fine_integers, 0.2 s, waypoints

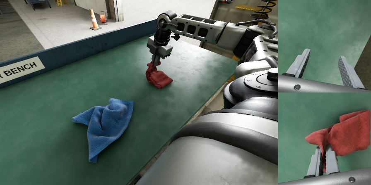R 445 -487 309, 19 -1 -98, -98 3 -19, 7. L 372 273 430, 0 0 -100, -100 -1 0, 59. Base. Head -43 46. Camera 99 -55 655, 51 -48 -72, -68 -73 0
44548,-48710,30924,-20902,21500,-2101,703,37228,27275,43049,-22361,22064,53,5875,0,0,0,-7513,7992

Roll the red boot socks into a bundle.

44163,-48657,31717,-20939,21169,-2318,407,37220,27270,43056,-22359,22062,52,5875,3,0,0,-7506,7994
